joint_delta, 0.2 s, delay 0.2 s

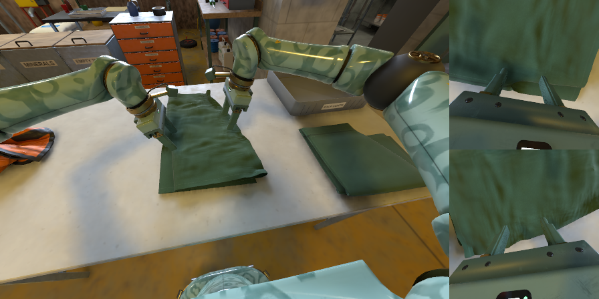R joints 108 27 -92 81 -106 93 -70, 602 -92 72, -1 26 -97, 100 7 1, 65. L joints 105 34 -91 93 -107 87 -58, 566 97 50, -1 -30 -95, -100 -1 1, 66. Torso joints 187. Base. Head -10 52. Camera 211 -13 412, 61 -11 -79, -17 -98 0

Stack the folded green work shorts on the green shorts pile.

R456503512523486447570501 L495480494409515503425501 B500500500
